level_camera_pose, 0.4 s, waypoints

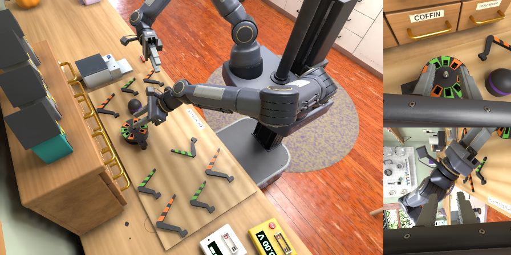R -124 596 698, 34 23 -91, -18 97 17, 30. L -200 718 540, -81 57 -9, -11 0 99, 37. Base. Camera 821, 0 82 58, 100 0 0
R469649424534523409482597517030 L450679385419557491489500599037 B500500500

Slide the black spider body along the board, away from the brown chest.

L446688384
